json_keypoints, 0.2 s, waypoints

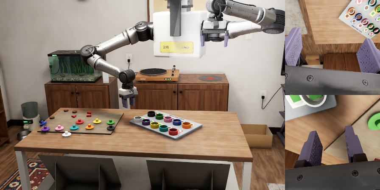R 333 -226 116, 0 0 -100, 87 -49 -1, 40. L 448 280 502, 0 0 -100, 0 -100 0, 94. Base. Camera 1875 496 705, -88 -36 -30, -37 93 -3
{"right": {"points": [333.1, -226.3, 236.1, 306.4, -210.9, 116.3, 359.0, -240.6, 115.9]}, "left": {"points": [448.1, 280.5, 622.3, 448.4, 223.3, 502.4, 448.1, 337.3, 502.3]}, "base": [0.0, 0.0, 0.000]}

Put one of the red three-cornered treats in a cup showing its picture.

{"right": {"points": [342.0, -330.1, 236.1, 315.4, -314.8, 116.2, 367.9, -344.7, 116.0]}, "left": {"points": [447.9, 280.5, 622.2, 448.1, 223.4, 502.2, 447.8, 337.4, 502.2]}, "base": [0.0, 0.3, -0.001]}
